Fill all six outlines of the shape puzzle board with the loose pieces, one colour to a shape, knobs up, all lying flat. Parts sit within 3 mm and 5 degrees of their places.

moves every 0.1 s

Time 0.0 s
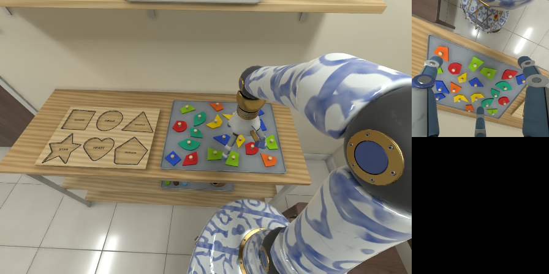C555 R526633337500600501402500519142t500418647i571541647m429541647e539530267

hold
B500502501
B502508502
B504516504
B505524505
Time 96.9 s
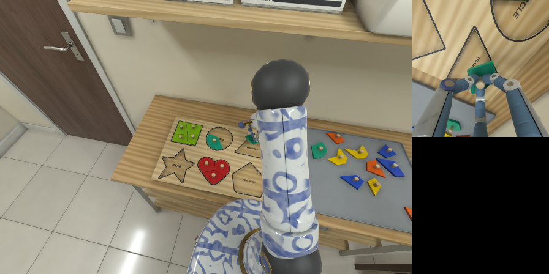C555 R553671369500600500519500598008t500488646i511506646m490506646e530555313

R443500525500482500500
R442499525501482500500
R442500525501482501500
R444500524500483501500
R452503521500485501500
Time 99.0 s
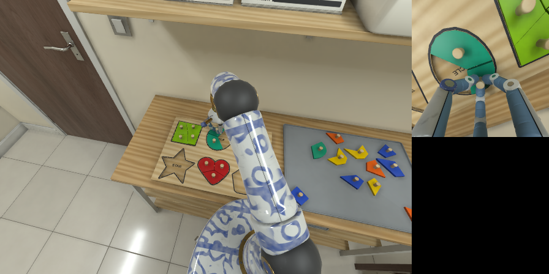C555 R511683388500600500474500597008t500488646i511506646m490506646e514572321

hold
hold
R500500500
hold
Rt500506497i493496497m508495496
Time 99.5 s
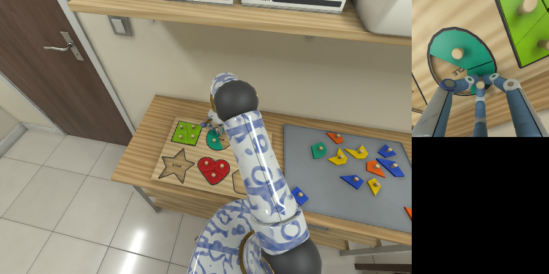C555 R511683388500600500474500597008t500488646i511506646m490506646e514573322

Rt500502499i498498499m503498499
R500500500t500499500i501500500m499500500
Rt500499500i501501500m499501500
Rt500498500i501501500m498501500
Rt500498500i502501500m498501500
Rt500496500i503502500m497502500
Rt500497500m496502500
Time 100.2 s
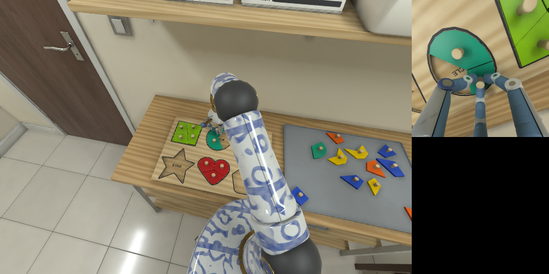C555 R511683388500600500474500597015t500484647i514508646m487507646e514573322

Ri501501500m497501500
Rm499501500
R500498500t500498500i501501500m498501500
R501488499t500496500i503502500m497502500
R505478498e500488492
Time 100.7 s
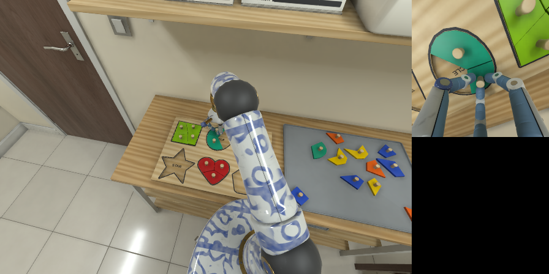C555 R511681387500600500474500597022t500481647i516509646m484509646e514572321

R519477496
R534484493
R551492490i501500500
R560497487
R564499486
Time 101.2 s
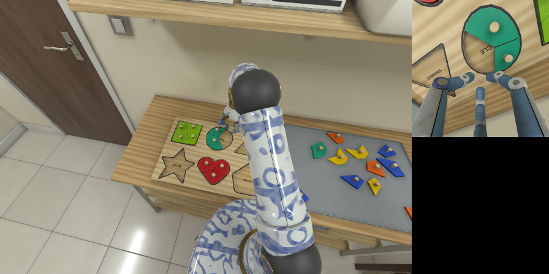C555 R531674383500600501474499597026t500479647i518510646m482510646e524563318

R565500486
R564500486
R564500486e530497500
R565499486e531499500
R565500486e533500500
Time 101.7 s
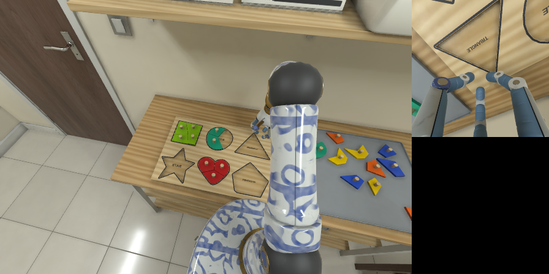C555 R566674376500600500474500597026t500479647i518510646m482510646e541560318

R565500486500500500500e534502500
R564500486
R564500487
R565500487
R564500486
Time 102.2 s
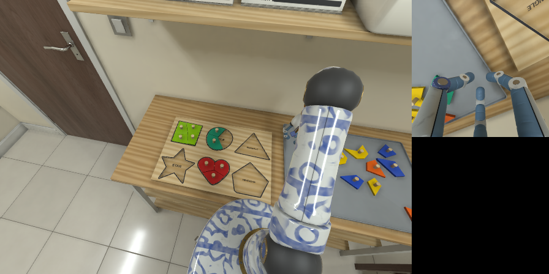C555 R601674369500600500474500597026t500479647i518510646m482510646e560563317

R564499486
R559500487
R552502489
R536508493
R520513496
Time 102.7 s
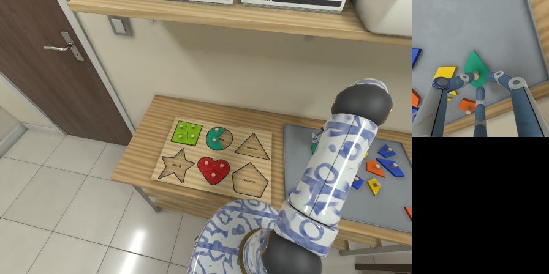C555 R629676363500600500474500597026t500479647i518510646m482510646e578571316

R508510499
hold
hold
R499499500
R499500500
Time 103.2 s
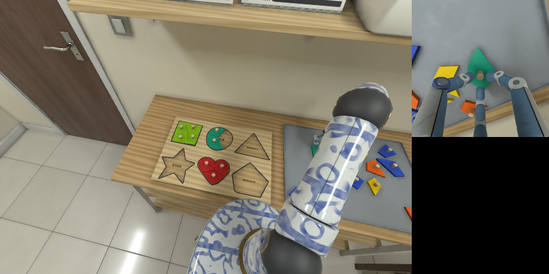C555 R631678363500600500474500597026t500479647i518510646m482510646e579573316

R499506500
R499512500t500502500i499499500m501499500e500508505
R500515499t500503499i496498499m504498499e500509505
R500513499t500502500i498499500m501499500
R500508499t500504500i496498500m504498500
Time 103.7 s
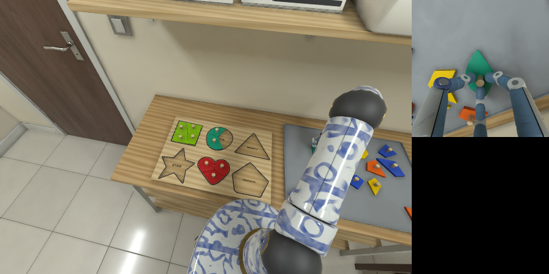C555 R631684362500600500474500597021t500481646i516509646m484509646e579576318

hold
R500500500t500504500i496498500m504498500
Rt500504500i496498500m504498500
R500500500t500504500i496498500m504498500
Rt500504500i496498500m504498500
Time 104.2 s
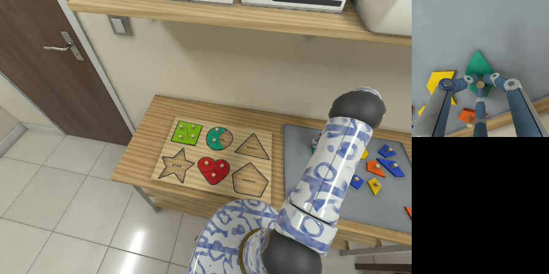C555 R631684362500600500474500597011t500487647i512507647m488507647e580577318

Rt500501499i498499499m502499499
Rt500504497i494497496m506496496
Rt500507496i490494494m510494494
R500498500t500508496i490494494m510494494
R500487500
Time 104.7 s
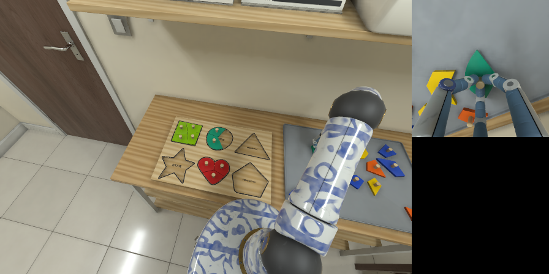C555 R631684362500600500474500597008t500488646i510506646m489506646e580576318

R498476500
R490469501500499500500
R478470503500497500500
R461480506500495500500
R447492507500494500500
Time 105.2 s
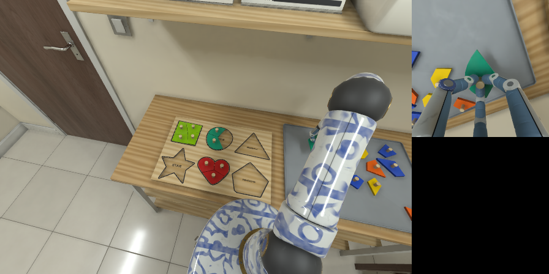C555 R619671364501600501469499595008t500488646i510506646m490506646e572566315

R438499508499493501500
R436500509499492501500
R436500509499492500500e465487501
R436499509500492500500e465489500
R436500509500492501500e467491499
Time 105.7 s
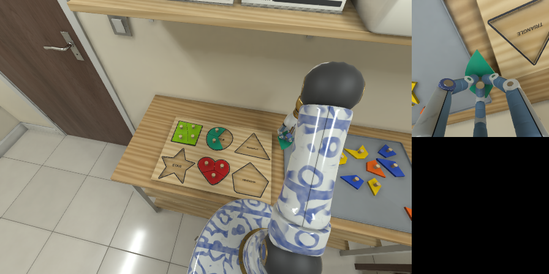C555 R585671369501600501456500590008t500488646i510506646m490506646e554557314

R437500508500492501500
R437499509500492500500
R437499509500493500500
R437500508499493501500
R438500508499492501500
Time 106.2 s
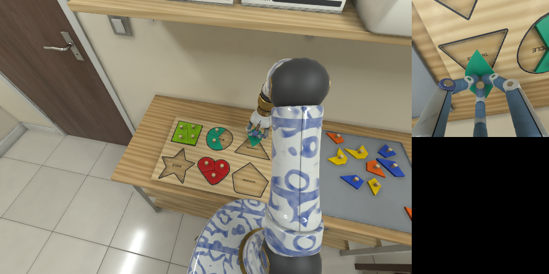C555 R554671373500600500445500583008t500488646i510506646m490506646e538555313

R437500509500492500500
R438501509500493500500
R446503508500494500500
R456506506500494501500
R474512503e485510505
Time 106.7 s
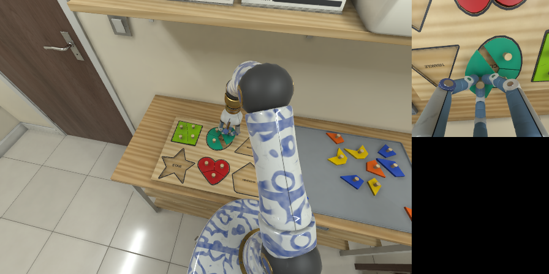C555 R523673377500600500434500575008t500488646i510506646m490506646e524558314

R489516502e491510506
R497512501
hold
hold
hold
R500504500
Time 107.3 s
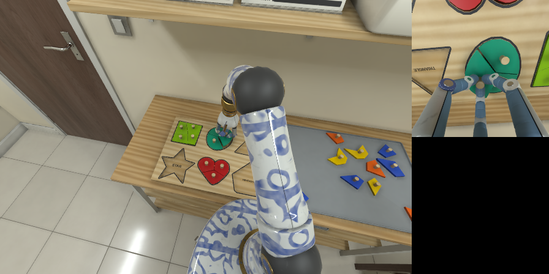C555 R521677377500600500434500575008t500488646i510506646m490506646e522561316

R500509500
R500511501
R500510501
R500507500
R500505499
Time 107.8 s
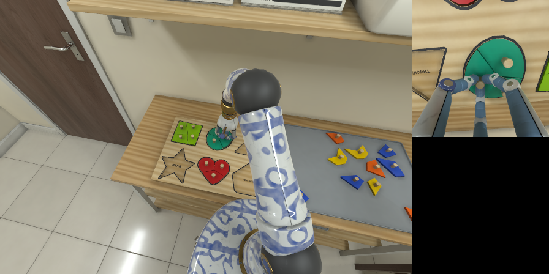C555 R521682377500600500434500575008t500488646i510506646m490506646e522564318

hold
hold
hold
Rt500504498i495498497m505497497
R500500500t500501500i499500500m501500500
Rt500499500i501500500m499500500
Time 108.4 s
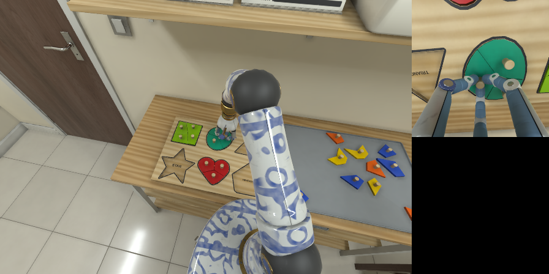C555 R521683377500600500434500575009t500487646i511506646m489506646e522564318

Rt500498500i501500500m499501500
Rt500498500i502501500m498501500
Rt500497500i502501500m498501500
hold
Ri502502500m498501500
Rt500499500i502502500m498501500
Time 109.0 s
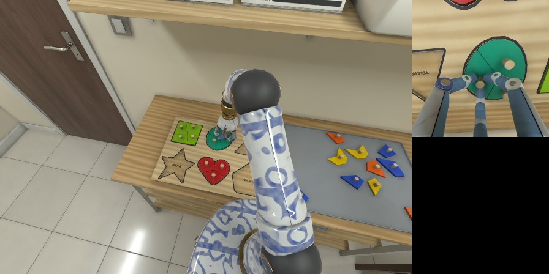C555 R521683377500600500434500575017t500483646i514508646m486508646e522564318

Rt500499500
R501493500t500496500i504502500m496502500
R503482500
R513477500500502500500
R528482500500505500500
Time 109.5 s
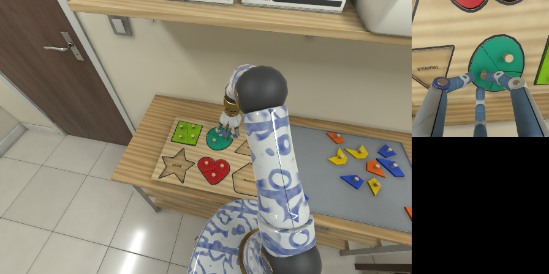C555 R525676378500600500435500576026t500479646i518510646m482510646e523561316

R544490500500508500500
R558496501500511500500
R565500501500512500500
R567501500500512500500
R567501500500512499500
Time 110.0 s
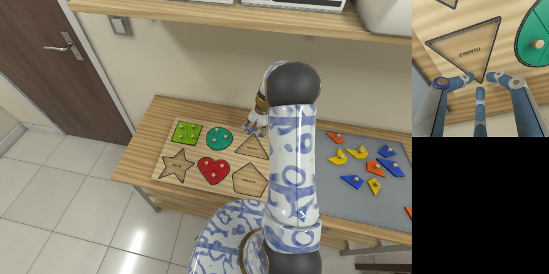C555 R557675378500600500452500588026t500479646i518510646m482510646e538559317

R567501500500512499500e528509507
R567502500500512500500e529512507
R566501501500511500500
R566501501500511500500
R567501500500512499500
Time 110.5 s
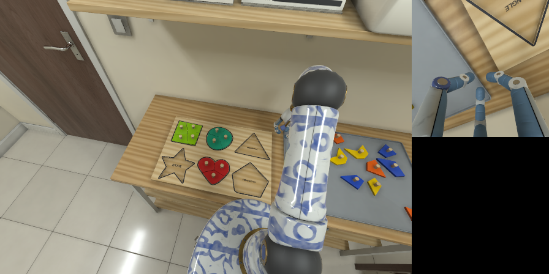C555 R593675378499600500472500596026t500479646i518510646m482510646e555566321

R567501500501512499500
R566501501501512499500
R563501501500511500500
R555501501500510500500
R539501500501507499500
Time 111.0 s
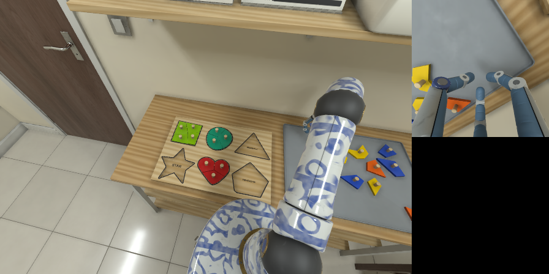C555 R622676378499600499490501600026t500479646i518510646m482510646e574580323

R518501500
R504500500
hold
R500499500500500500500
hold
hold
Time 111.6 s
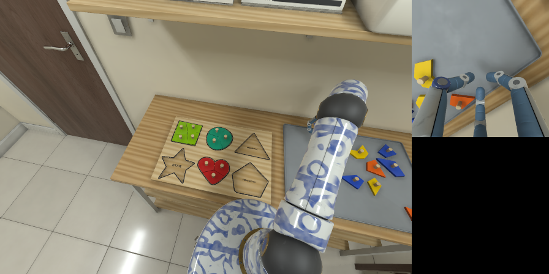C555 R627676378500600500493500600026t500479646i518510646m482510646e577582323

B500498500
B500493500
B500485500
B500476500
B499468501
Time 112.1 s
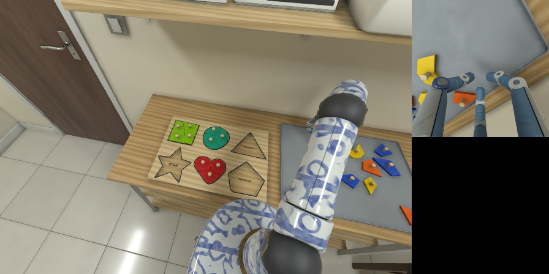C555 R627676379500600500493500600026t500479646i518510646m482510646e577582322

B499461501
B499455501
B500450500
B500446500
B499443501
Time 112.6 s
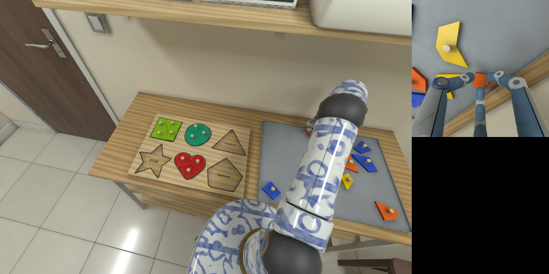C555 R627676379500600500493500600026t500479646i518510646m482510646e577582322

B499441501
B499440501
B499441500
B499443500
B499446501
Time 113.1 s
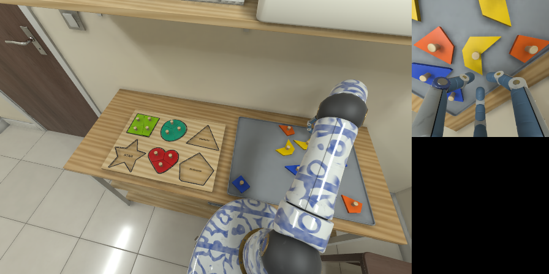C555 R627676379500600500493500600026t500479646i518510646m482510646e577582323

B499450501
B500456500
B500462500
B500468501
B499475501
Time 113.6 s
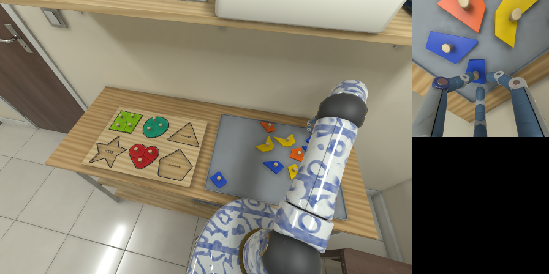C555 R627676379500600500493500600026t500479646i518510646m482510646e577582322

B499484500
B500492500
hold
hold
hold
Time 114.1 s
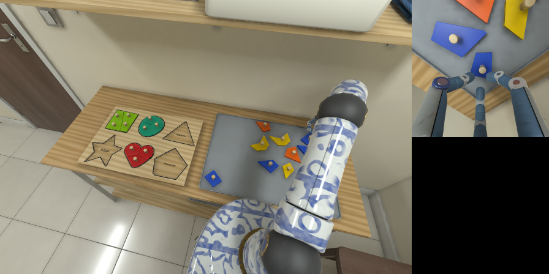C555 R627676378500600500493500600026t500479646i518510646m482510646e577582322

hold
R494508499
R489515498t500502500i499499500m501499500
R491519499i497498499m504498499
R496519500i499500500m502499500
